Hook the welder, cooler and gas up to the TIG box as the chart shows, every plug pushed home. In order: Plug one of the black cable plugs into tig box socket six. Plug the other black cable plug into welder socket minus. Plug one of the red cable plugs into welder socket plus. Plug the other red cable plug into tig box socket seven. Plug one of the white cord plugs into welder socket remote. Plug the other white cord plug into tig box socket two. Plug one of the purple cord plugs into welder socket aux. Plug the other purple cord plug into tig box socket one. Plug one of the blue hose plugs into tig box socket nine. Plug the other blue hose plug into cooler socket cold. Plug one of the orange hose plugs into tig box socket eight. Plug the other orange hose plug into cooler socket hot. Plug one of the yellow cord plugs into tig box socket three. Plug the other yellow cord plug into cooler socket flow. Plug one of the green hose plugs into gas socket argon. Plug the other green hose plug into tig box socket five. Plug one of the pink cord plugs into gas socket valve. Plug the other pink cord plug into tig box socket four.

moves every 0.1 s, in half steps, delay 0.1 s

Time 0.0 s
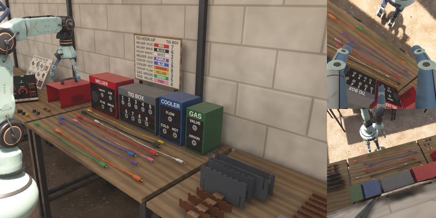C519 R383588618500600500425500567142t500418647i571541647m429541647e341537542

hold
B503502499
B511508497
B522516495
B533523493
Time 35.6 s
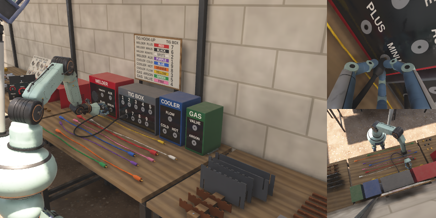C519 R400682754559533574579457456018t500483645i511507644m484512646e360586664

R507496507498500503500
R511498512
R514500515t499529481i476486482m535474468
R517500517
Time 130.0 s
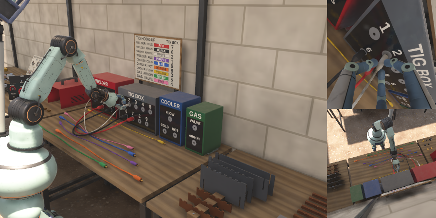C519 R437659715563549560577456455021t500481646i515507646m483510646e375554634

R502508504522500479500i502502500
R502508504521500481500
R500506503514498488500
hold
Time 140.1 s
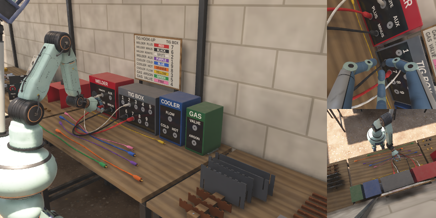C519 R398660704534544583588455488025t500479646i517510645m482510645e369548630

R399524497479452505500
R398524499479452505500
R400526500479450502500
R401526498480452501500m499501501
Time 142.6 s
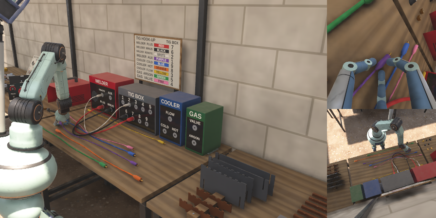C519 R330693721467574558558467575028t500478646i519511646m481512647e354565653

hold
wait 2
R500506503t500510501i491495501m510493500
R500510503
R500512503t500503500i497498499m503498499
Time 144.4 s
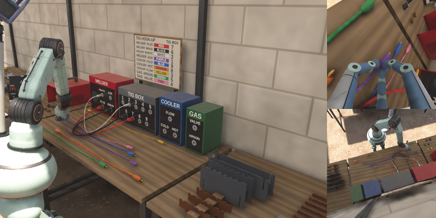C519 R332683719467574559558467574009t500486646i509505645m489507646e354558647

R501488498
hold
hold
hold
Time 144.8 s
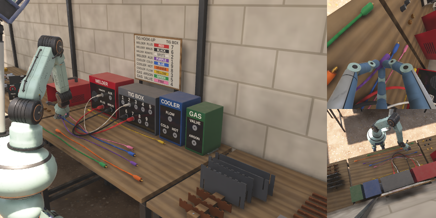C519 R332681719467574559558467574010t500486646i510505645m489507646e354555644

R506478495500502500500
R517452493502508501500t500505498m503493497
R534436500508522503500
R549432510511536505500
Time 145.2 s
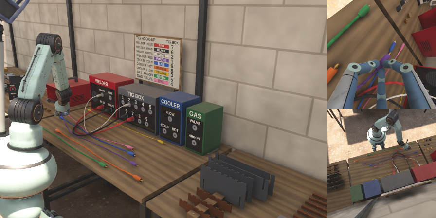C519 R335673718470573561562466571010t500486646i510505645m489507646e354552640

R554442516512544504500i497498498m504494497
R555454522512546501500
R557464523513548499500t500506497i496498498m505494496
R557470523512548496500t500507497i496498498m507492495
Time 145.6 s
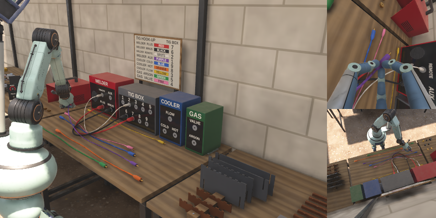C519 R347661722490566574582463544009t500486646i509505644m488506646e354545631

R557474523508546496500t500509496i495497497m508491494
R555476522502544497500t500510496i495497497m510491494
R549480520497542498500t500511495i494496497m511490493
R543482518493538500500i495496497m512489492
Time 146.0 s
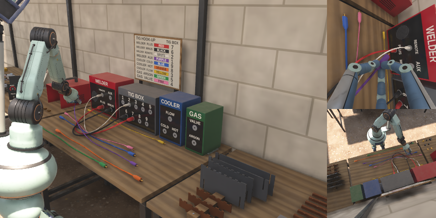C519 R360655727517563576591461513004t500488645i506503643m490505645e352544630

R542486517492536501500i493496496m511496494
R541488519492536501500i492496496
R542488520492538501500t500497502i504503503m498504502
R548492522490540503500t500501500i499500500m504500499
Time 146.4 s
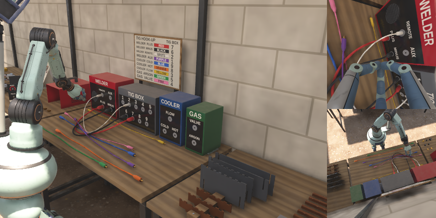C519 R369652731535568565592462490000t500491644i505503642m493502643e350544631

R561506531493542503500t500506497i493496496m509497495
R572520544497540500500t500499502i502501503m499502502
R574530557498528499500t500499501i501501501m500501501
R554526545501514498500
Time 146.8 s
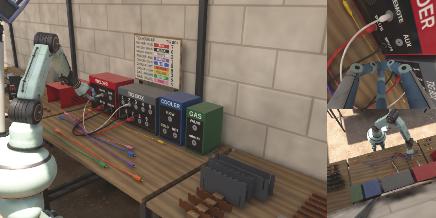C519 R384654739550571550586463465001t500490645i507504645m493504645e351551640

R523512519t500499501i502501501m499501501
R503500502
hold
hold
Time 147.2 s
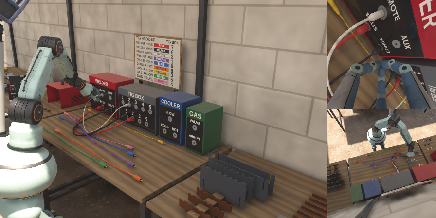C519 R389656743553570548585463462004t500489647i509505646m492505646e353557646

hold
R490506490500490500500t500491500i509505501m491506501
R479512481500478500500
R471516472503470500500t500492500i507504500m492505500
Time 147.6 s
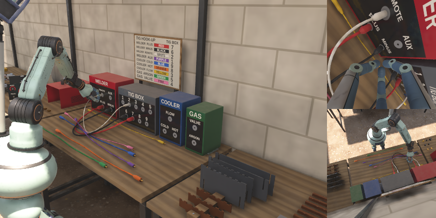C519 R387657742550570551586462467013t500485647i512507647m488507647e353556645

R465522466504464498500m496502500
R463522466505464496500
R465520470507468497500
R466518471506466499500
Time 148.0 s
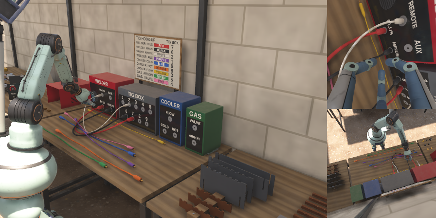C519 R379662735537567564591461488024t500480647i517510646m483510647e354552640

R466520471503464502500
R463522469500462503500
R460522467498458503500
R455524463495456504500
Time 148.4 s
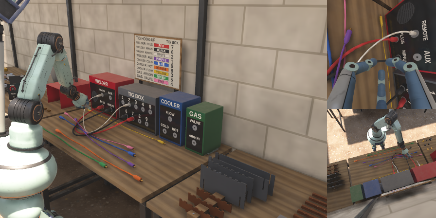C519 R371667728518566573591461512024t500479647i517510646m482510647e357550638

R452528464490454503500
R450538470488452504500
R453548479487456501500
R467550499490470500500
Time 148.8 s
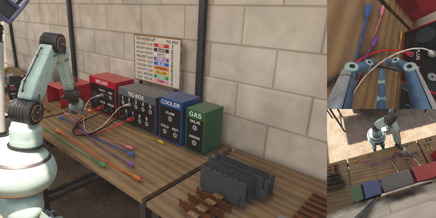C519 R361674720493572569582465545024t500479647i517510646m482510647e360551637

R484542513494486501500
R494522513497496500500
R498506506
hold
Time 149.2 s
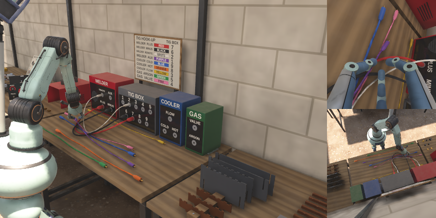C519 R357681722486574565577467554024t500479647i517510646m482510647e361556643

hold
hold
R493504517502496501500t500498500i502501500m498501500
R483510535504490501500
R477518550504488501500
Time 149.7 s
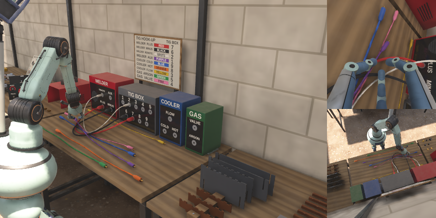C519 R357682723485574566577467555025t500479647i518510646m482510647e361557644

R474526558503488502500i501501500
R480536549502490501500
R487544535500494500500
R495536518498498499500
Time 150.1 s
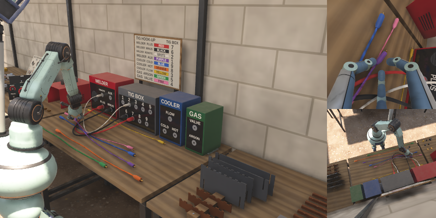C519 R351688735479573566572466560029t500478647i519511646m481511647e361565652

R497526508495500497500
R499516502
R499510502
Rm496499501
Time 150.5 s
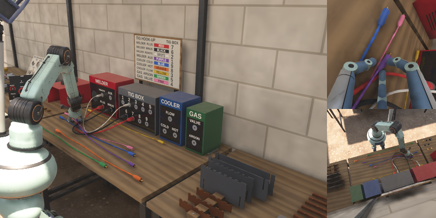C519 R351693737480574564571466562027t500478647i519511646m484512646e360570655

R499506502m495498502
Rm494498502
Rm493498502
hold
Rm492497502
Rt500506500i495497500m500495502
R502510504t500512500i490494500m507493501
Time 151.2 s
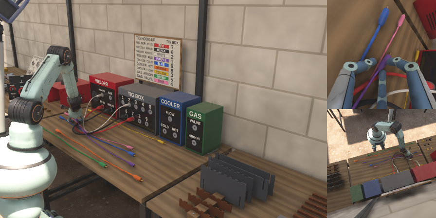C519 R351693737481574564571466562027t500478647i519511646m483512646e360570655

R504514508t500505500i496498500m501496501
R503514507t500505497i494496497m505495497
R499512504t500508496i490494494m508492495
Rt500507498i492495497m505494498
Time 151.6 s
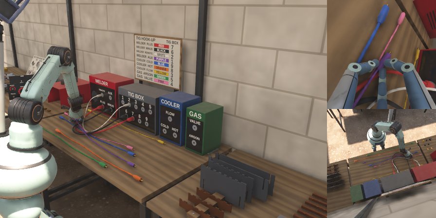C519 R352694738481574564571466561012t500486646i513507646m490509644e361571656

hold
hold
R498512503
hold
